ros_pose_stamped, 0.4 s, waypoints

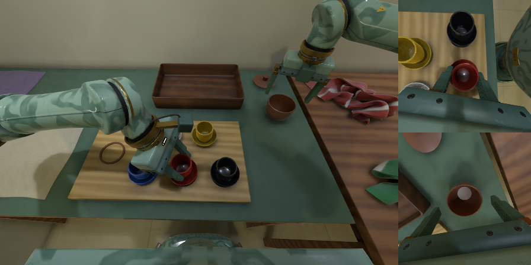R 565 -281 102, -1 0 -100, -34 -94 0, 110. L 337 42 77, -11 -43 -90, -96 26 -1, 51. Base. Head 0 56. Camera 192 0 437, 56 0 -83, 0 -100 0
right_pose: {position: {x: 0.5649, y: -0.2814, z: 0.1018}, orientation: {x: -0.985, y: 0.173, z: 0.004, w: 0.001}}
right_gripper: {position: 0.1100}
left_pose: {position: {x: 0.3366, y: 0.0422, z: 0.0772}, orientation: {x: 0.590, y: -0.775, z: 0.140, w: 0.177}}
left_gripper: {position: 0.0510}
base: {forward: 0.0000, left: 0.0000, turn_left: 0.000}
head: {pan: 0.000, tilt: 0.978}

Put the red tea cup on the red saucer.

right_pose: {position: {x: 0.5650, y: -0.2814, z: 0.1018}, orientation: {x: -0.985, y: 0.173, z: 0.004, w: 0.001}}
left_pose: {position: {x: 0.3363, y: 0.0421, z: 0.0673}, orientation: {x: 0.590, y: -0.775, z: 0.141, w: 0.176}}
left_gripper: {position: 0.0472}
base: {forward: 0.0002, left: 0.0000, turn_left: 0.000}
